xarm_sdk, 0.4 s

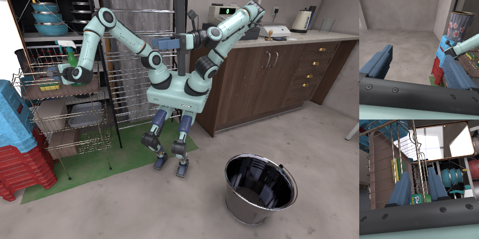R 302 -540 811, -9 -99 -13, -13 -11 99, 34. L 284 49 1005, 63 -77 -7, -77 -62 -10, 94. Camera 903 351 1133, -79 -26 -56, -34 94 4
right.set_servo_cartesian([302.0, -539.9, 811.2, 97.3, -6.6, -6.2])
right.set_gripper_position(304)
left.set_servo_cartesian([283.5, 49.2, 1004.6, -124.3, -82.9, -106.7])
left.set_gripper_position(850)

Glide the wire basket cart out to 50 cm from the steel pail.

right.set_servo_cartesian([298.8, -575.8, 805.2, 97.3, -6.6, -6.2])
right.set_gripper_position(0)
left.set_servo_cartesian([283.5, 49.1, 1004.6, -124.0, -82.8, -106.9])
